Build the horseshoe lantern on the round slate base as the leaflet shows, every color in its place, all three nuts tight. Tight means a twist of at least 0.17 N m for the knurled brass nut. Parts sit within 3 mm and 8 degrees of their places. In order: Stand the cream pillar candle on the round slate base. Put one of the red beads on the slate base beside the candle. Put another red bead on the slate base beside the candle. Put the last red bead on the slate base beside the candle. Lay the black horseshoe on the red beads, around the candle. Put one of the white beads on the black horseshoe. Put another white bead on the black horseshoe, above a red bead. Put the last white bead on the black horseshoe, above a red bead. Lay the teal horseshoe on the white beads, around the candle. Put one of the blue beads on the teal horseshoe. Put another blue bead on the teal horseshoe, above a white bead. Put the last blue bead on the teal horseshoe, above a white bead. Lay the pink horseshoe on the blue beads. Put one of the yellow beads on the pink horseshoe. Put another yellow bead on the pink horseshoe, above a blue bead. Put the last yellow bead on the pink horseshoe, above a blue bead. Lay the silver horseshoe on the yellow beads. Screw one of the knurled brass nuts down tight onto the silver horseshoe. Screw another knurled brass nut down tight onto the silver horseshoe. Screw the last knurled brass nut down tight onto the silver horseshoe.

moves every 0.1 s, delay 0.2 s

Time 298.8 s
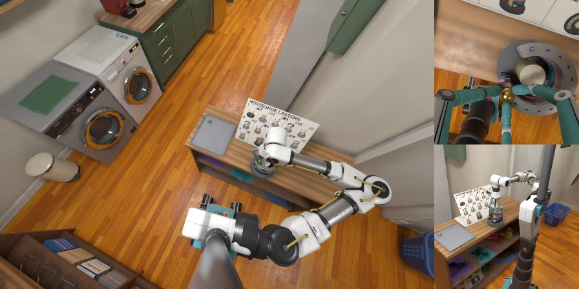C565 R556718320500600500564500424020t500485699i515508699m486508699e632651270

R500498500500574499500
R500499499500574499500
R500499499501575500500e501497495
R499498499501575500500
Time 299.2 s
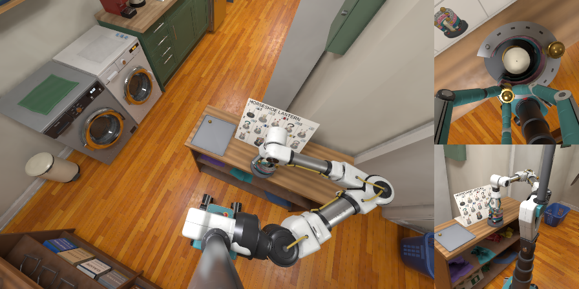C565 R556718320500600500481500402019t500485699i514508699m486508699e632649270

R499498499500575500500
R499498498500574500500e503496495
R499498498500574500500
R499498498500574500500
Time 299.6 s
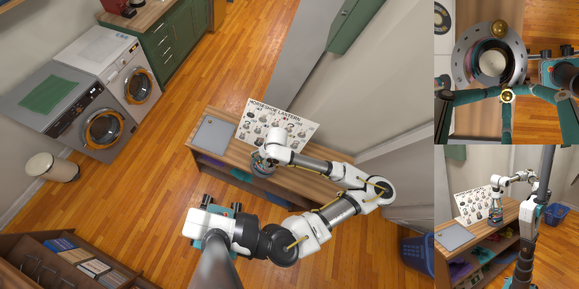C565 R556718320500600500411500454019t500485699i514508699m486508699e632648269

R499498498500574500500e502497498
R499498498500575500500
R498498498500575500500
R498498498500575500500e501496497
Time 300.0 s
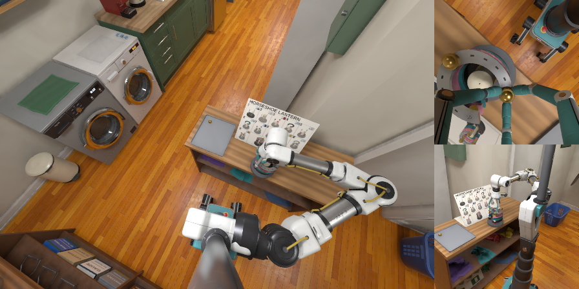C565 R556718319500600500409500541019t500485699i514508699m486508699e632647269

R498498499500574500500
R498498499500574500500
R498498499500574500500
R498498499500574500500e501494496
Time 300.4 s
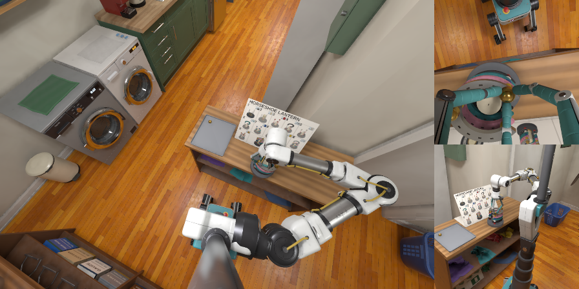C565 R556719320500600500476500597019t500485699i515508699m486508699e632647269

R498498499500574500500
R498498500501575500500
R498498500501575500500
R498498500500575500500i488496496e501497497
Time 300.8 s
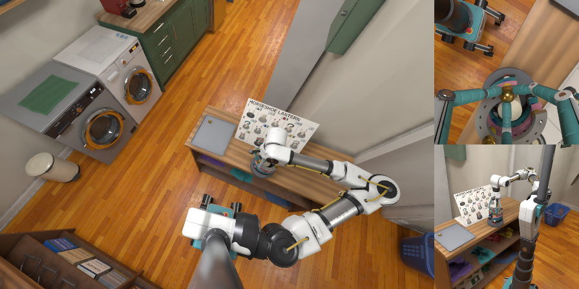C565 R556718319500600500560500580019t500485699i515508699m486508699e631644269

R498498500500570500500
R498498500500549500500
R498498500501525500500
Rt500503499i492497497m507496497
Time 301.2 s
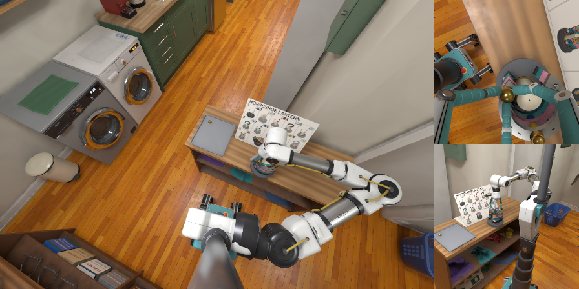C565 R556719319500600500600500505019t500485699i514509699m486508699e631643269

R499498500500502500500
hold
hold
R498498499500496499500t500503499i494498498m506497498
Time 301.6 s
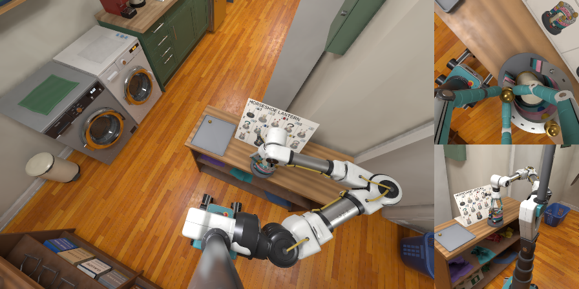C565 R556719320500600500600500492020t500484699i514509699m485508699e631643269

R498498499500491499500t500501500i498499500m502499500
R498498499500481500500t500499500i501500500m500501500
R498498499500470500500i501500500m499501500e503500495
R499498499500454500500t500498500i502500500m499501500
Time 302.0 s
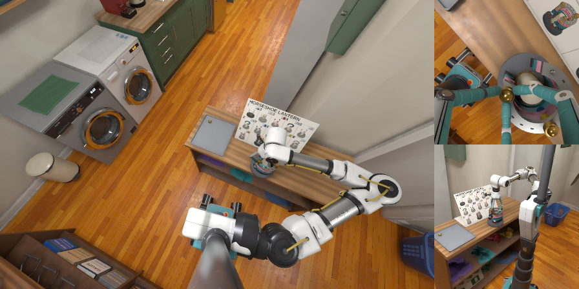C565 R556719320500600500600500498021t500484699i515509700m485508700e631643269

R499498499500441500500t500497500i502501500m498501500
R499498499500433500500
R499499498500431500500t500498500i502501500e504504494
R499499498500430500500m499501500
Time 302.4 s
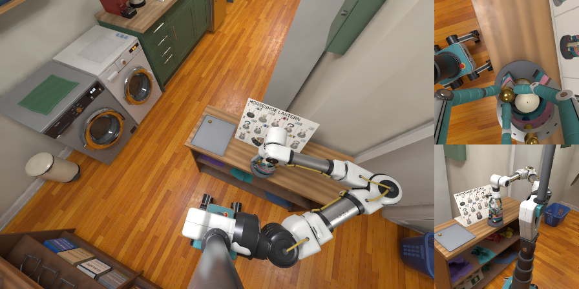C565 R556718320500600500585500552026t500481699i517510700m483510700e631644269

R499499499500430500500t500498501
R499499499500429500500
R500499500500429500500t500499500e502503496
R500499499500429499500
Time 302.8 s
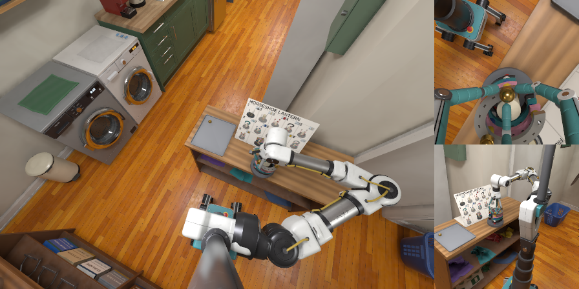C565 R556718319500600500517500599030t500479700i519511700m482511700e632645269

R499499500500430499500
R499499500500430500500
R499499500500430500500e502504497
R499499499500429500500
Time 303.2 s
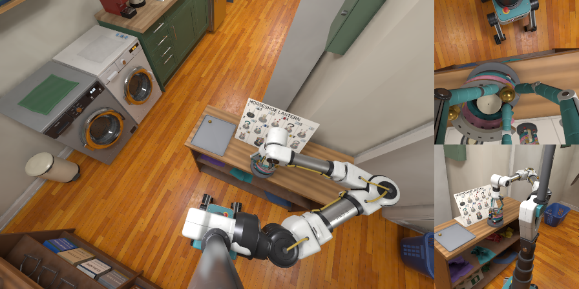C565 R556718319500600500437500578030t500478699i519511700m481511700e632646269

R498499499500429499500
R498499500500429499500
R499499500500430500500e500503498
R499499500500430500500
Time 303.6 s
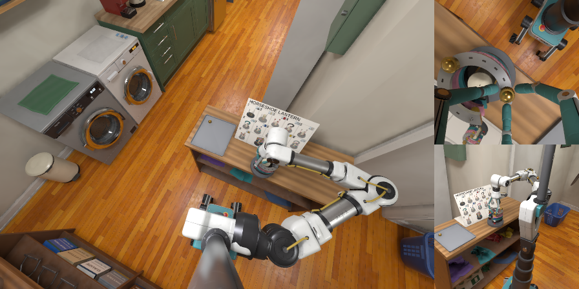C565 R556718319500600500400500503030t500478699i519511700m481511700e632648269

R498499499500430500500
R498500499500429500500
R498500500500429500500e501504498
R498500500500429500500
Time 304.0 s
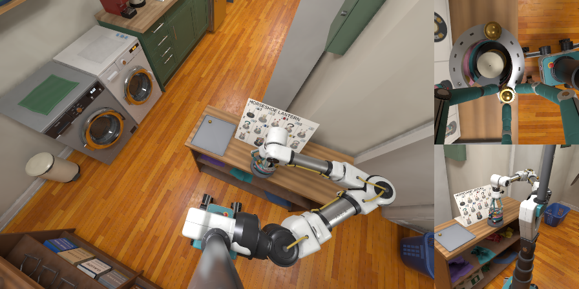C565 R556718320500600500432500427030t500478699i519511700m481511700e632649270

R498499499500430500500
R498499499500430500500e502504497
R498499499500430500500
R498499499500429500500
